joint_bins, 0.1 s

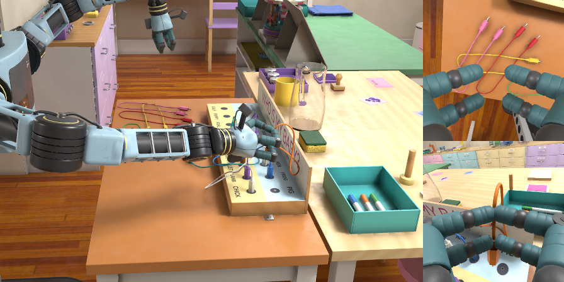R joints 94 47 -108 84 -27 -13 -139, 732 -180 186, 90 41 -14, 39 -91 -12, 0, tips 19 -5 108, 19 7 108, -19 8 108, -19 -8 108. L joints 139 71 -123 92 -80 95 -61, 483 429 225, 16 4 -99, 20 -98 -1, 19, tips 19 18 109, 19 -18 109, -19 -18 109, -19 18 109. Torso joints 561. Base. Camera 461 -1283 696, 10 90 -42, 100 -9 2

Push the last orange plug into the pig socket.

133 113 117 124 154 106 116 0 128 128 128 128 128 128 128 128 128 128 128 128 128 128 128 128 128 128 128 45 128 128 128 128 128 128 128 128 128 128 128 128 128 128 128 128
